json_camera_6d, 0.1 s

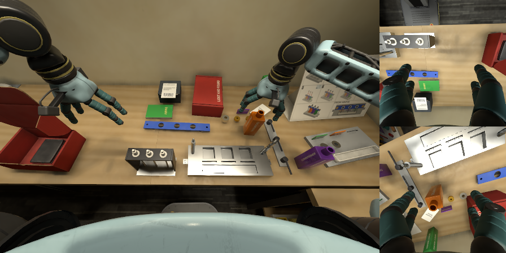R 253 -61 500, 0 56 83, -94 -27 18, 103, tips 19 -59 131, 19 59 131, -19 59 132, -19 -59 132. L -265 -32 397, 1 56 83, -100 -2 3, 112, tips 19 66 131, 19 -66 131, -19 -66 131, -19 66 131. Base. Head -1 56. Camera 584, 1 -56 -83
{"right": {"position": [0.253, -0.061, 0.500], "rotation": [-0.330, 0.785, -0.525, -0.944, -0.273, 0.184], "gripper": 0.103, "thumb": [0.019, -0.059, 0.131], "index": [0.019, 0.059, 0.131], "middle": [-0.019, 0.059, 0.132], "ring": [-0.019, -0.059, 0.132]}, "left": {"position": [-0.265, -0.032, 0.397], "rotation": [-0.035, 0.831, -0.556, -0.999, -0.025, 0.026], "gripper": 0.112, "thumb": [0.019, 0.066, 0.131], "index": [0.019, -0.066, 0.131], "middle": [-0.019, -0.066, 0.131], "ring": [-0.019, 0.066, 0.131]}, "base": [0.000, 0.000, 0.000], "head": [-0.014, 0.980]}

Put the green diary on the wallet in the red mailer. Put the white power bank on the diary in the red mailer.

{"right": {"position": [0.259, -0.060, 0.503], "rotation": [-0.331, 0.783, -0.527, -0.944, -0.277, 0.181], "gripper": 0.103, "thumb": [0.019, -0.059, 0.131], "index": [0.019, 0.060, 0.132], "middle": [-0.019, 0.059, 0.131], "ring": [-0.019, -0.060, 0.132]}, "left": {"position": [-0.260, -0.034, 0.397], "rotation": [-0.036, 0.830, -0.556, -0.999, -0.029, 0.022], "gripper": 0.112, "thumb": [0.019, 0.065, 0.131], "index": [0.019, -0.066, 0.132], "middle": [-0.019, -0.066, 0.131], "ring": [-0.019, 0.066, 0.131]}, "base": [0.000, 0.000, 0.000], "head": [-0.013, 0.980]}
